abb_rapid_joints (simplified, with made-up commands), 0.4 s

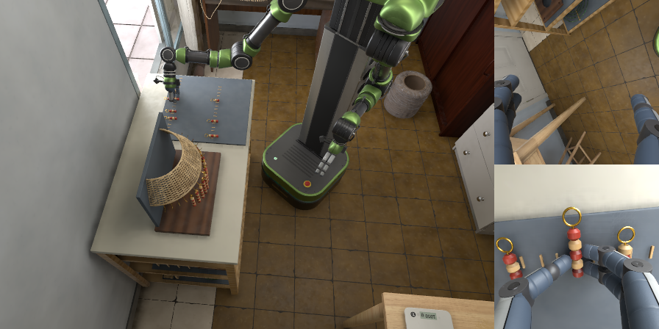R joints 45 26 72 40 -93 100, 523 -557 25, 0 0 -100, -77 -64 0, 10, tips 0 -14 144, 12 14 146, -12 14 146. L joints 8 -34 134 0 -108 0, 300 251 22, 52 7 -85, -84 -11 -53, 126, tips 0 75 145, 12 -74 147, -12 -74 146. Torso joints 595. Base. Camera 1095 526 1340, -36 -35 -86, -70 71 0
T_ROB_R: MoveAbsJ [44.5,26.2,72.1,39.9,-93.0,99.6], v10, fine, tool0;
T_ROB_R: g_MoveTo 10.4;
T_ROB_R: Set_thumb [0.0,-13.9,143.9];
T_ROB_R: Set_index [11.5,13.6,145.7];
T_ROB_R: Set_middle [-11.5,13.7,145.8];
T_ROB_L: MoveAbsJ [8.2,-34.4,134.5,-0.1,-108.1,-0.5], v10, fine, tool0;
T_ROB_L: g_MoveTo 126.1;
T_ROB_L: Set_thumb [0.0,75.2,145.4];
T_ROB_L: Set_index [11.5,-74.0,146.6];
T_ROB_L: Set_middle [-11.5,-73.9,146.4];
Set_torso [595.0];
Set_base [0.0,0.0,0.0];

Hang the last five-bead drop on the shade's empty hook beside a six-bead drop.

T_ROB_R: MoveAbsJ [44.6,26.3,76.0,40.2,-95.9,102.0], v60, fine, tool0;
T_ROB_R: g_MoveTo 0.0;
T_ROB_R: Set_thumb [0.0,-11.2,143.0];
T_ROB_R: Set_index [11.5,11.9,145.2];
T_ROB_R: Set_middle [-11.5,11.9,145.7];
Set_base [0.1,0.1,0.0];
